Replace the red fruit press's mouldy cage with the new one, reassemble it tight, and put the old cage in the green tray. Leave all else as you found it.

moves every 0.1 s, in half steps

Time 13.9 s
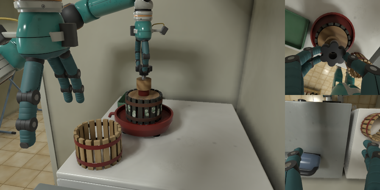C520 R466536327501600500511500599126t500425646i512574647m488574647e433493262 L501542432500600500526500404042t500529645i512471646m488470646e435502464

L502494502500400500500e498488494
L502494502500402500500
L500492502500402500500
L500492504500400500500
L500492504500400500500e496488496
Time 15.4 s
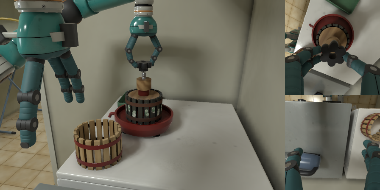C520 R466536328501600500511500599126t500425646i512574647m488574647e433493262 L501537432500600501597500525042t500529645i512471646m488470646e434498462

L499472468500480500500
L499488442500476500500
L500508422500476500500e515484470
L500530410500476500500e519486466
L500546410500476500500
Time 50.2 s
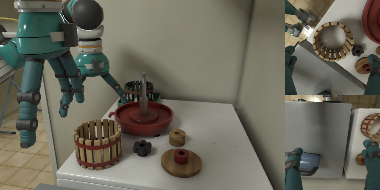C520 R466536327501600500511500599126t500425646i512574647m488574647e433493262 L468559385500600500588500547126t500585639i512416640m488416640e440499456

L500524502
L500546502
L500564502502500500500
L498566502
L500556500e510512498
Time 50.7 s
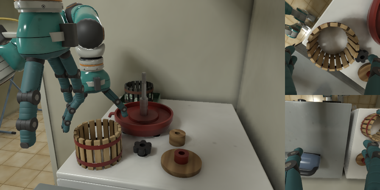C520 R466536327501600500511500599126t500425646i512574647m488574647e433493262 L468572386500600501588500547126t500585639i512416640m488416640e443503456

L500540500
L500524500
hold
L500504500
hold
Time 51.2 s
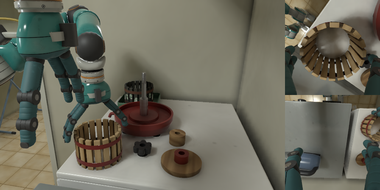C520 R466536327501600500511500599126t500425646i512574647m488574647e433493262 L467578386500600500588500547126t500585639i512416640m488416640e444504456

hold
Lt500497502i500504502m500503502
Lt500489506i500512506m500511506
Li500511506m500511506
Lt500491504i500509504m500510504
Lt500493502i500510502m500509502
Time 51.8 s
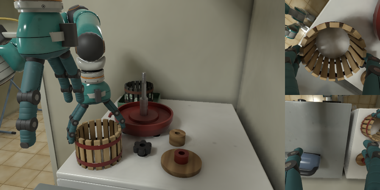C520 R466536327501600500511500599126t500425646i512574647m488574647e433493262 L468578386500600500588500547126t500575645i512426646m488426646e444504456

Lt500507497i500514501m500514501
Lt500493503i500511504m500511504
Lt500473507i500518505m500519505
L500496500t500455508i500525505m500525505
L500486500i500527505m500527505
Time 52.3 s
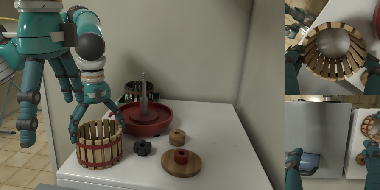C520 R466536327501600500511500599126t500425646i512574647m488574647e433493262 L468578386500600500588500547126t500575645i512432647m488432647e444504456

L500470500500502500500t500455507i500533502m500534502
L502442502500504500500i500535502
L504418508500506500500t500457506m500535502
L510402516500508500500
L517396524500508500500e474472507
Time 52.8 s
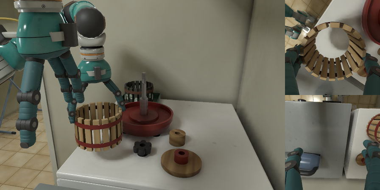C520 R466536327501600500511500599126t500425646i512574647m488574647e433493262 L469561388500600500590500543125t500574645i512432646m488431646e440500457

L523398531500508500500
L527402539500508500500
L535408549500508500500
L539414555500508500500
L543422561502508500500
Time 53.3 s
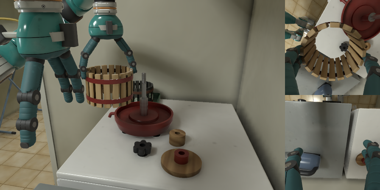C520 R466536327501600500511500599126t500425646i512574647m488574647e433493262 L477535399500600499594500535125t500574645i512432646m488431646e435496459

L548430567502508500500
L552438573500508500500e498490494
L556446577500508500500e502490490
L558458581502508500500e508494486
L558474581502508500500e512496484
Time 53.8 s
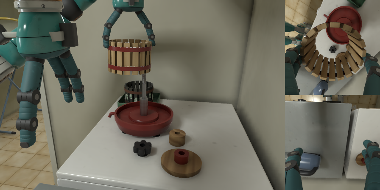C520 R466536327501600500511500599126t500425646i512574647m488574647e433493262 L491519419499600499596501528125t500574645i512432646m488431646e436494457

L552496573502508498500e510502490
L543516557502506498500
L527542535502506498500
L512564516
L504588506502502500500
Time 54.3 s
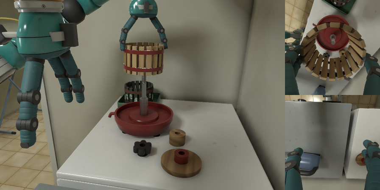C520 R466536327501600500511500599126t500425646i512574647m488574647e433493262 L501526432500600500598500522125t500574645i512432646m488431646e437498459

L502600502
L500606500
L500600498e489528528
L498584498e492522520
L498566498e494516514
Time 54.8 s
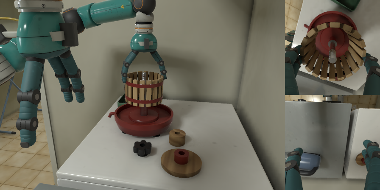C520 R466536328501600500511500599126t500425646i512574647m488574647e433493262 L501553432500600500598500522125t500574645i512432646m488431646e435507466

L500548500
L500528500
L500514500
hold
hold
